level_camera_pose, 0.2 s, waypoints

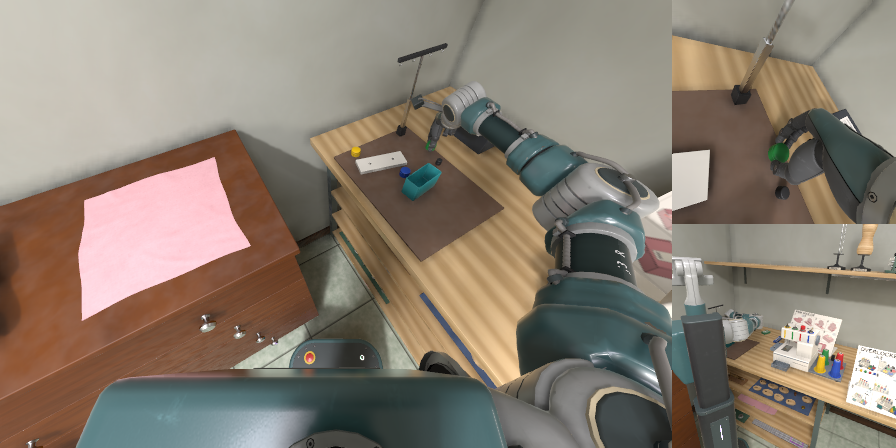R 316 498 611, 0 100 0, 34 0 94, 24, tips 15 24 125, 24 63 125, 6 64 125, -10 43 56, -22 42 51. Base. Head 0 59. Camera 544, 0 86 51, 100 0 0
R579624403500600500534500594024t500500500i500500500m500500500r500500500l500500500 B500500500 E500500

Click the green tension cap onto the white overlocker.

R579613402500600500534500594010t501510498i499496499m500495498
